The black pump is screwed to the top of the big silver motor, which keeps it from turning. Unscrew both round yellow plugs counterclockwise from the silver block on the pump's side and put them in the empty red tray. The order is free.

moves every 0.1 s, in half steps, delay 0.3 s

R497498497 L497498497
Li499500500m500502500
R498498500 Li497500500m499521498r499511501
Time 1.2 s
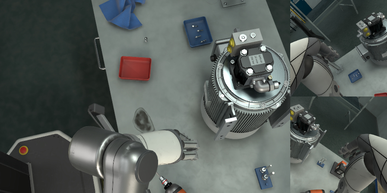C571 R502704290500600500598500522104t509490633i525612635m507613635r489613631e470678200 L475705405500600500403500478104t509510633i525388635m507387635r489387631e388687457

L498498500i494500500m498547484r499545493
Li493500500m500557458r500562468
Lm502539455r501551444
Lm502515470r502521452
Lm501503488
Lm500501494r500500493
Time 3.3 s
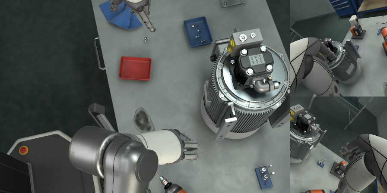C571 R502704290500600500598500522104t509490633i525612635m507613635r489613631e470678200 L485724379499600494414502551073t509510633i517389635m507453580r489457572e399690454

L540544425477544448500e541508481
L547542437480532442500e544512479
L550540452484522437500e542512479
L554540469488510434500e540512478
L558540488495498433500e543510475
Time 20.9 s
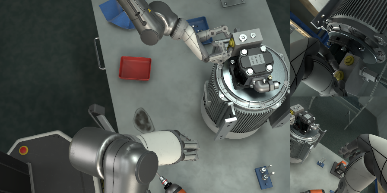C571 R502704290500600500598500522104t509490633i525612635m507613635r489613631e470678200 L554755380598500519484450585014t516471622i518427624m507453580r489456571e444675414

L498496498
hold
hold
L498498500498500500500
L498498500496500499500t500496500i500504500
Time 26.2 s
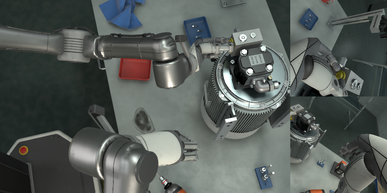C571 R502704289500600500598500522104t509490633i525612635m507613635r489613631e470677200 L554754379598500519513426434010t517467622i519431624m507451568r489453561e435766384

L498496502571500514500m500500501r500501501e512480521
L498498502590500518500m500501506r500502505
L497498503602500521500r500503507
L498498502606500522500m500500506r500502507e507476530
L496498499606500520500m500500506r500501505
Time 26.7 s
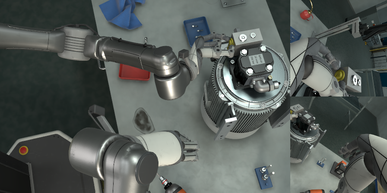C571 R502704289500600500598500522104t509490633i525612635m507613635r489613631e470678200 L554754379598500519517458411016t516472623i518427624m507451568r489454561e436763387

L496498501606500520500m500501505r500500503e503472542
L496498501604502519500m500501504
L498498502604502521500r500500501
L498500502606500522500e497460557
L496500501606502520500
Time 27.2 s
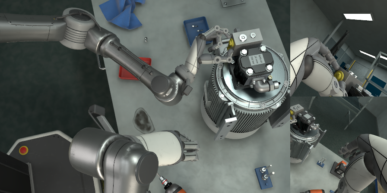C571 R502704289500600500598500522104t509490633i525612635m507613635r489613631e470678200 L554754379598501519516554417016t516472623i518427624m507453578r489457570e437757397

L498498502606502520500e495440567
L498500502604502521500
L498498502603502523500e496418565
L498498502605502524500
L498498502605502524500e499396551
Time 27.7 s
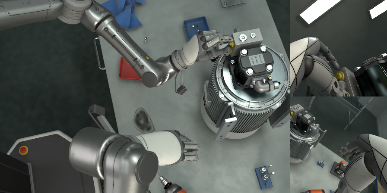C571 R502704289500600500598500522104t509490633i525612635m507613635r489613631e470678200 L554754379598500520500600500016t516472622i518427624m507453580r489457571e435746414

L496498499605504524500
L496496499605504524500e511378523
L498496500605502524500
L498496498605500526500
L497498493603500525500e547336437
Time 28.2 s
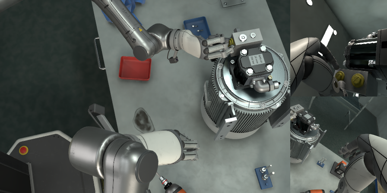C571 R502704290500600500598500522104t509490633i525612635m507613635r489613631e470677200 L554754379598499520483555582016t516472622i518427624m507453580r489457571e434721429

L497494497585500521500
L498492500562500518500
L498494500532498511500
L498496500511498507500
hold
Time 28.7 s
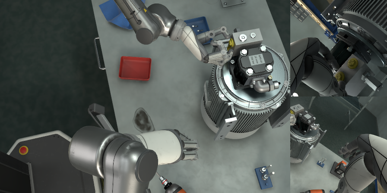C571 R502704290500600500598500522104t509490633i525612635m507613635r489613631e470677200 L554755379598497518482464591016t516472622i518427624m507453580r489457571e442684421

hold
hold
hold
L497498497498500500500t500497500i500503500
L496498499496500499500t501495500i501505500
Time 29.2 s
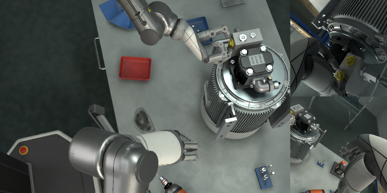C571 R502704290500600500598500522104t509490633i525612635m507613635r489613631e470677200 L554754379598500519484450585016t516472622i518427624m507453580r489457571e444675414

L496498501494500499500t501494500i501505500
L498496502490500498500t501494500i501505500
L498498500486500497500t500500499i500505500
L498500498480500496500t500498499i499501499
L498500498471500493500t501494498i501505497m500500499r500500499
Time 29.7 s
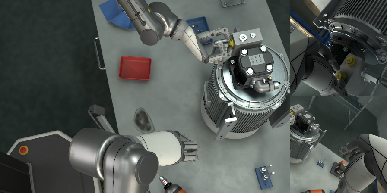C571 R502704289500600500598500522104t509490633i525612635m507613635r489613631e470677200 L554754379598500519483452586010t517468623i518431624m507453580r489457571e444676415

L498498500457500490500t501492498i501504498m500500497r500499497
L498500500434500485500t501492498r500500497
L498500500412500480500t501492498i500503499m500500497r500499497
L498500500402502478500m500500497
L498500500402502478500r500499498
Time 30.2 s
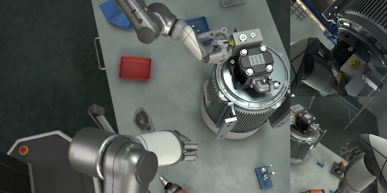C571 R502704289500600500598500522104t509490633i525612635m507613635r489613631e470677200 L554754379598500520481474595008t517468622i519434623m507453579r489457570e440687424

L498500498402500478500e493628476
L499500496401500478500t501491497i501505498m500499498r500500498
L499498496401500476500e508604444
L499498496401500478500t501490497i501507498m500500498r500500498
L499498494401498478500t501489497i501508497m500500498r500499498
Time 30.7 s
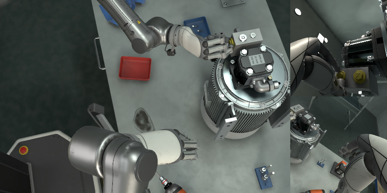C571 R502704290500600500598500522104t509490633i525612635m507613635r489613631e470677200 L554754379598501520483557580008t517467622i518433623m507453575r489455566e432723430

L499498494401498478500t501488497m500500498e516578420
L499496494402498478500t501487496i501509496m500499498r500499498
L499496494402500478500t501486496i502510496m500499498
L501496496400500479500t501486495m500500498r500499498e515544423
L499494496400500479500t501486496m500500498
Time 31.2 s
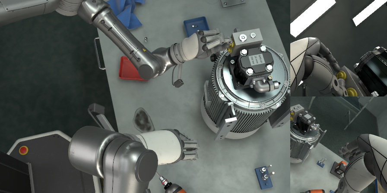C571 R502704290500600500598500522104t509490633i525612635m507613635r489613631e470677200 L554754380598501519499600503008t517467623i518434623m507452571r489455563e434747415

L501494496402498480500t501486495e515524432
L501494496402498480500t501486495
L501494496400498479500t501486495i502511495e513516443
L501492496400500479500t501486495
L501492496401500478500t501486495m500500499e505512458
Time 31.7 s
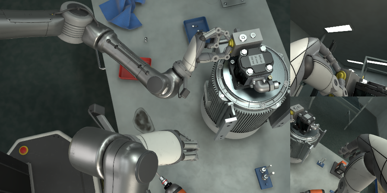C571 R502704289500600500598500522104t509490633i525612635m507613635r489613631e470677200 L553754380598501519514563424008t517467623i519433623m507452568r489453561e435758399

L500492498401500478500t501487495e504510462
L500492498402500480500t501487495e502510466
L500492500406500481500t501487495e499512469
L500494500422500482500t501487496e499508475
L500494500443500487500t501487496
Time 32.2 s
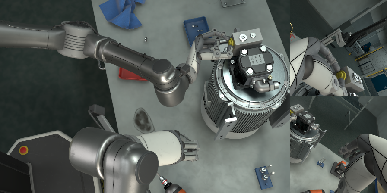C571 R502704289500600500598500522104t509490633i525612635m507613635r489613631e470677200 L553754379598500519518476405008t517467622i519433623m507452568r489453561e435764388

L500494500471502493500t501487496
Lt501488496
Lt501488495
Lt501487495
L498498502500500500500t501487495
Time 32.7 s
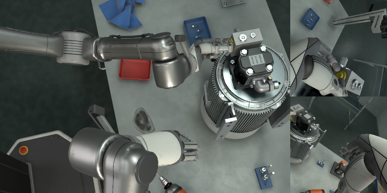C571 R502704289500600500598500522104t509490633i525612635m507613635r489613631e470677200 L553754379598500519513424436008t517466623i519432624m507452567r489453561e434767383

Lt501487496
Lt501487496
Lt501487495
Lt501489496i501510496
L498496502t500495499i500504499
L500494502502500498500t500501500i500499500
L500494500506500499500
L498494502510500502500t500502500
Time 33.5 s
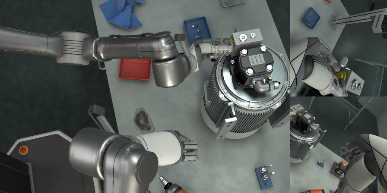C571 R502704289500600500598500522104t509490633i525612635m507613635r489613631e470677200 L553754379598500519513424437008t517466623i519433624m507452567r489453561e434767383

L498496502514500503500i500499500
L498498502520500502500t500503500i500498500
L498498502534500506500t499504500i500495500
L498498502547500511500
L498498500567500513500i500499500m500501505r500502504e510482519
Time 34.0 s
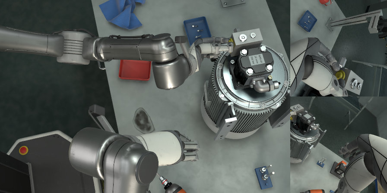C571 R502704289500600500598500522104t509490633i525612635m507613635r489613631e470677200 L553754379598500519514428431010t517468623i518431624m507452567r489453561e434766383

L498496500584500517500i499501500m500501506r500501506
L498496502594500519500m499500507r500501506
L496498501596500518500m499500507r500501505e507478532
L496498501598500518500m500500506r500502504
L498498502596500518500r500501503
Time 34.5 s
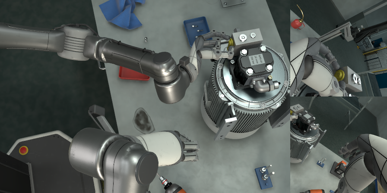C571 R502704289500600500598500522104t509490633i525612635m507613635r489613631e470677200 L554754379598500519518474405016t516472623i518427624m507453572r489455564e436764387

L498500502596500520500m500500502e501476541
L496498501596500520500
L496498501596502520500
L496500499596502520500e495462558
L498498502596502518500
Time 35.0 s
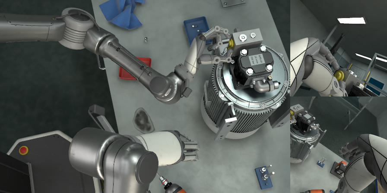C571 R502704289500600500598500522104t509490633i525612635m507613635r489613631e470677200 L554754379598501519515561422015t516472623i518427624m507453580r489456571e436758398

L498498502596502518500e496442563
L498498502596502520500
L498498502596502522500
L498498500598502522500e495416558
L498498500598504522500
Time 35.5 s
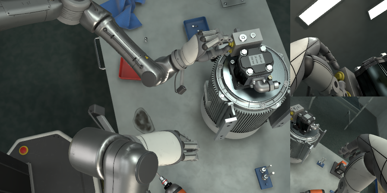C571 R502704289500600500598500522104t509490633i525612635m507613635r489613631e470677200 L554754379598500520500600501015t516472623i518427624m507453580r489456571e434748414

L498498502596504522500e503396542
L496498501594502521500
L496494499580502518500
L497494497558502515500
L498496498532502511500
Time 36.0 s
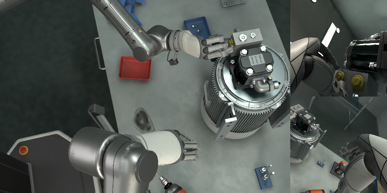C571 R502704290500600500598500522104t509490633i525612635m507613635r489613631e470677200 L554755379598499520485560579015t516472623i518427624m507453580r489456571e433725429

hold
L498498500502500502500
hold
hold
L496496499496500499500t500498500i500501500
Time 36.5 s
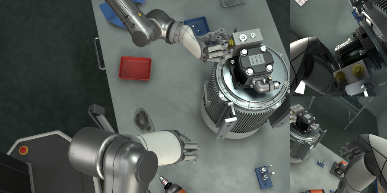C571 R502704289500600500598500522104t509490633i525612635m507613635r489613631e470678200 L554754379598500519481517597015t516472623i518427624m507453580r489456571e434709432

Lt501495500i501505500
L497498497494500499500t501494500
L498498498490500498500t501494500i500505500
L498498500486500497500t500499499i500505500
L498498500482500496500i500505500
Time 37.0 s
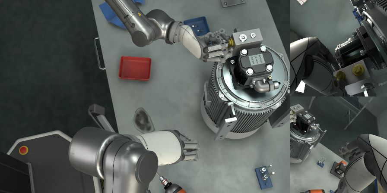C571 R502704289500600500598500522104t509490633i525612635m507613635r489613631e470677200 L554754379598500519481519596011t516469623i518430624m507453580r489456571e434709432

L498498498471500493500t501495499i501503499
L498498500455500490500t501492498i501504498m500500498r500500498e499560487
L498498500432500485500t501491498m500500497r500500497
L500498498412500480500t501492498m500500497r500500497e505598460
L499498496402500478500t501492498m500500497r500499498
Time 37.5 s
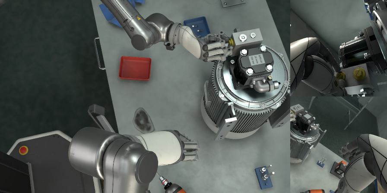C571 R502704289500600500598500522104t509490633i525612635m507613635r489613631e470678200 L554754379598500519482538591009t516468623i519434624m507453580r489456571e433715432

L499498496401500478500r500499498
L499498496400498479500e512588429
L499498496400498479500
L499496496401498478500e519566418
L499496496401498478500
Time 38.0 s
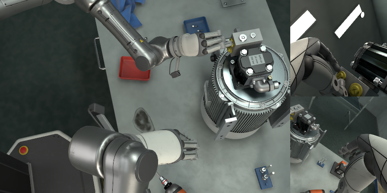C571 R502704290500600500598500522104t509490633i525612635m507613635r489613631e470677200 L553754379598501519493594533008t517468623i519434624m507453575r489455566e432739423

L501496496400498479500e518546422
L499496496398500479500
L499494496398498479500e514528429
L501496496400498479500
L500496498400498479500t501492497i501506497m500500498r500500499e511516443
